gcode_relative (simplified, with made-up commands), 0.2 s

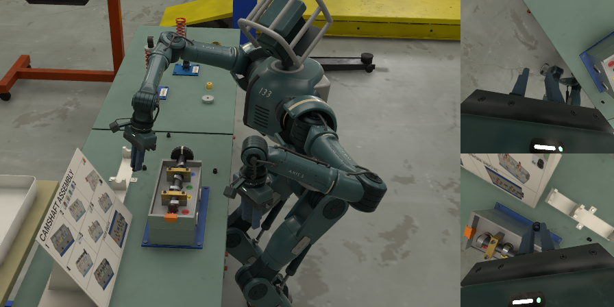R 524 34 179, 20 8 -98, 38 -92 0, 14. L 298 451 243, 0 0 -100, 30 -96 0, 33. Base. Camera 727 1570 1229, -26 -79 -55, -95 30 2

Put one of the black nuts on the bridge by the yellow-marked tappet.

T1 G91 G1 X-25.7 Y40.5 Z10.6 A0.1 B0.0 C7.9 S0.0
